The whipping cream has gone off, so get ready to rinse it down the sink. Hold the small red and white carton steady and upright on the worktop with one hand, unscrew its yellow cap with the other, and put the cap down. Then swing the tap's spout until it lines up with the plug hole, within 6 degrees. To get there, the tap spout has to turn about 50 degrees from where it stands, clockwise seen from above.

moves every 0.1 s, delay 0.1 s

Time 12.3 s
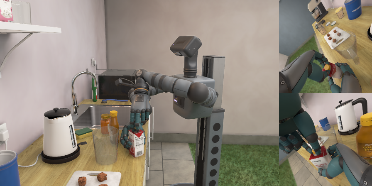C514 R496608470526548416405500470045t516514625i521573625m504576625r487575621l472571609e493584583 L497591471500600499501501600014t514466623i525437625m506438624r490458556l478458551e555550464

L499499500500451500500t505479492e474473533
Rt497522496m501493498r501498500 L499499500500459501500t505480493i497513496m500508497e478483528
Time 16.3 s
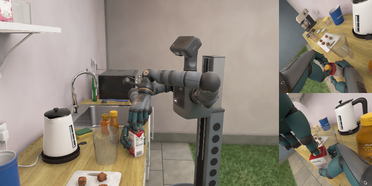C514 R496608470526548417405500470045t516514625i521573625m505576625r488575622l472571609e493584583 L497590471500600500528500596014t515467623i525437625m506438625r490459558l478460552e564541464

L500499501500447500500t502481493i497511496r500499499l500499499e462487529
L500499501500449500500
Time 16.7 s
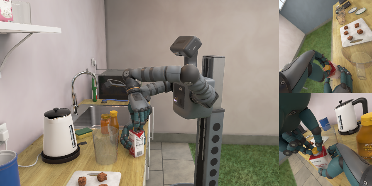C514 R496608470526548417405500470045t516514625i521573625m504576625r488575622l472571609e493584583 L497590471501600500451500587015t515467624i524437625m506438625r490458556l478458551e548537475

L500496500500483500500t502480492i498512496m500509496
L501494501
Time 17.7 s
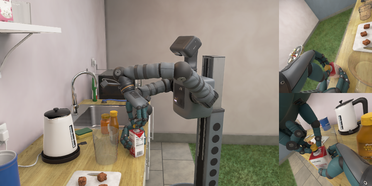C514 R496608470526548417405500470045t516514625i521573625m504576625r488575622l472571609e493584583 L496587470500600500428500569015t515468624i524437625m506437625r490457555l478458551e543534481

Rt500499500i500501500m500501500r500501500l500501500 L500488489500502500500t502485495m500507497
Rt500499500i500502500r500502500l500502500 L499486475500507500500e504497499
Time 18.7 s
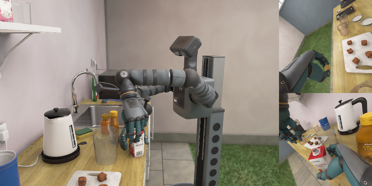C514 R496608471526549417404500471078t515500625i521593626m504593625r488593622l473592608e493584583 L493588432501600501461500592015t515467624i524437625m506438625r490457555l478458551e550542470

R502489518501512500500l499505498 L500549493499506501500e503529486
R505487521502515501500 L500543497t502481493i498512496m499508496e499524492
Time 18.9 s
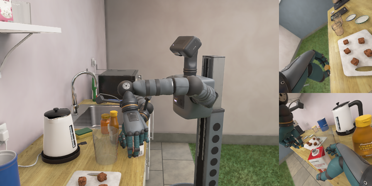C514 R496607473522549416403500475082t515498625i522595626m504595625r488596622l473593608e492583584 L493599428500600500470500595014t516467623i524437625m506438625r490457555l478458551e552548466

R507485521502517501500 L500534499t502486495i498510497m500506498e496517497
R510484521502518500500e504485486 L501525500m500505498
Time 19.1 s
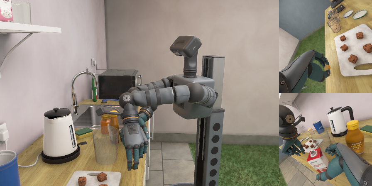C514 R496604478512551415401500486082t515498625i522595626m504595625r488596622l473594607e492582584 L493609427500600500472500596015t515467624i524437625m506438625r490457555l478458551e553554464

R510482523502518500500e504479486 L501518500500500500500
R507471525502512500500e500465496 L501511500e496505501
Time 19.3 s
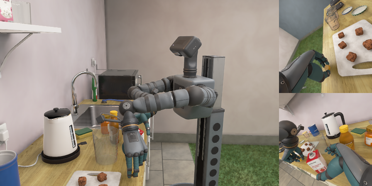C514 R498601482500552414400500500082t515498625i522595626m504595625r488596622l472595607e492579582 L493615426500600500472500596015t515467623i524437625m506437625r490457555l478458551e552556463

R501460526501505500500e496452510 L501506501t501488497i499508498m500505498e498507500
R496455528500502500500e495457521 Lt500496499i500502500m500502500e499507499
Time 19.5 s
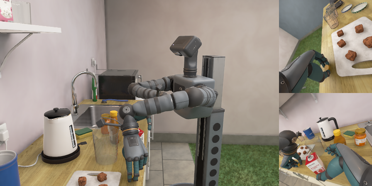C514 R499595487491553416401500510082t515498625i521595626m504595625r488596622l472595607e493572581 L493617426500600500472500596015t515467623i524437625m506437625r490457555l478458551e552557463

R491456529500502500500 L501501502t500501500i500499500m500499500
R486461532501503500500 Li500498500m500498500
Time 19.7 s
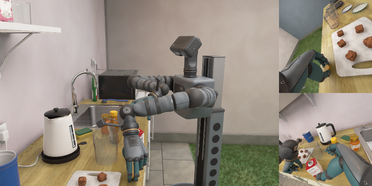C514 R498585493490553416401500512082t515498625i521595626m504595625r488596622l472595607e491562585 L493617426500600499472500596016t515468624i524437625m506437625r490457555l478458551e552558463

R481466536501504499500 L501499501t500501500i500498500m500498500
R476474539501505499500 L501494501t500502500i500497500m500497500
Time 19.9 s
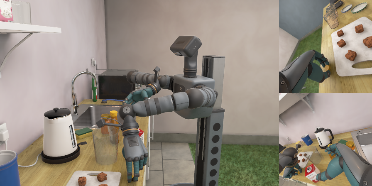C514 R495576500488553416401500514082t515498625i521595626m504595625r488596622l472595607e490557592 L493617426500600500472500596018t515469624i524436625m506436625r490457555l478458551e552558463

R472480541501505500500 L501487501t500506500i500494500m500493500r500501501l500501501
R471485542501506500500 L501476502t500507500i499493500m500493500r500501502
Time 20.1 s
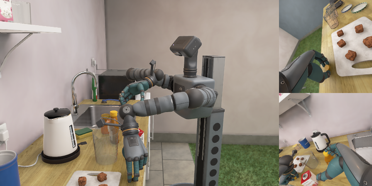C514 R489571509485554417402501518082t515498625i521595626m504595625r488596622l472595607e489555600 L493617426500600500472500596020t515470624i524434625m506435625r490457555l478458551e552558463

R471489543502507500500t500502500i500498500m500497500r500498500l500497501 L502467502i499496500r500502506l501502505
R471491543502507499500t500507500i500492500m500491500r500492500l500495502 L502462502m500499500r500501504l501501504
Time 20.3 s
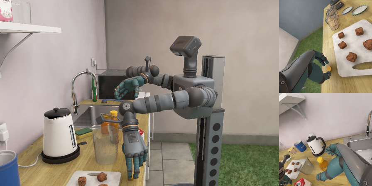C514 R482567518482555418402501522082t515498625i521595626m504595625r488596622l472595607e488554610 L493612426500600500472500596029t515474624i524430625m506430625r490458556l478459551e553556463

R471492543501507499500t500511500i500489500m500489500r500488500l500494502 L502461503t500502501r500502506
R472492545501507500500t500510500i500496500m500495500r500495500l500496500 L504461505r500501505l500501504
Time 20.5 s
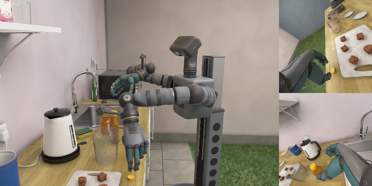C514 R475565527478556420404501527076t515501625i521592626m504591625r488593622l473590609e489555619 L493604426500600500472500596033t515476624i523428625m506428625r490459560l478460555e553553464

R474493546502507500500t500503500i500496500m500496500r500495500l500497500 L506462507l500501504e502483506
R477493547502508499500t500502500r500498500 L509464509
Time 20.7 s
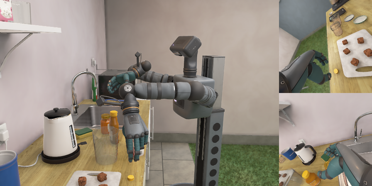C514 R469564537474557422405501532062t515508625i521585626m504585625r488586622l473587610e490556628 L494595427500600500472500596034t515478624i523428625m506429625r490460564l478461556e554550464

R478493547501508499500t500502500m500499500 L511467511t500503500i500497500m500497500r500500501
R479494548501508499500t500500499m500499500 L511473512t500508500i500492500m500492500
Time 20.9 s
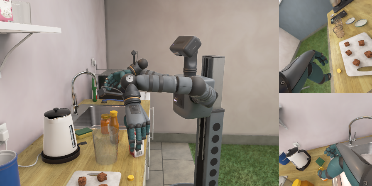C514 R463562547470558425407501538060t515509625i521584626m504584625r488585622l473586609e493557636 L495587429500600500472500596034t515478625i523428625m506429625r490460565l478461559e555546465

R481495550502508499500t500503500i500498500m500499500 L510479511t500514500i500487500m500486500
R482495550502508500500t500510500i499494500m500497500 L508487509t500517500i500484500m500484500
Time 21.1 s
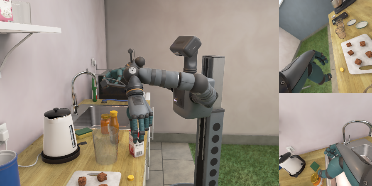C514 R458561557466559427410501543058t515510625i521584626m504584625r488584622l473586609e496558643 L497581431500600500472500596040t515481625i523425625m506425625r490460566l478461559e557544466

R483494550501508500500t499500500i499500500m500500501 L506492506t500515500i500485500m500485500
R485495550502507499500i500502500m500501500
